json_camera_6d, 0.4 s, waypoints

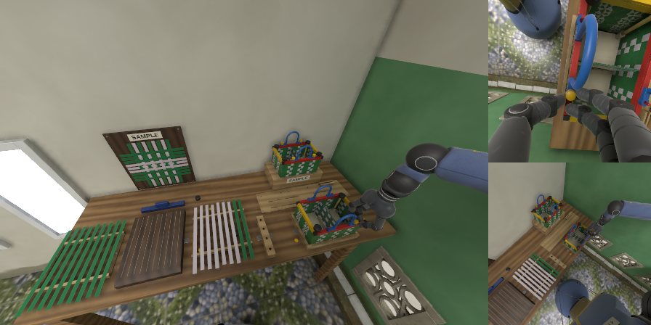R 505 252 713, -6 73 68, -30 -66 68, 8, tips 0 -18 176, 15 20 178, -15 3 174. Base. Camera 828, -1 -76 -64
{"arm": {"position": [0.505, 0.252, 0.713], "rotation": [-0.952, 0.162, -0.259, -0.300, -0.665, 0.684], "gripper": 0.008, "thumb": [0.000, -0.018, 0.176], "index": [0.015, 0.020, 0.178], "middle": [-0.015, 0.003, 0.174]}, "base": [0.000, 0.000, 0.000]}

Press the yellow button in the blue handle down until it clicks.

{"arm": {"position": [0.505, 0.252, 0.713], "rotation": [-0.952, 0.162, -0.259, -0.300, -0.665, 0.684], "gripper": 0.018, "thumb": [0.000, -0.022, 0.176], "index": [0.015, 0.020, 0.178], "middle": [-0.015, 0.018, 0.178]}, "base": [0.000, 0.000, 0.000]}
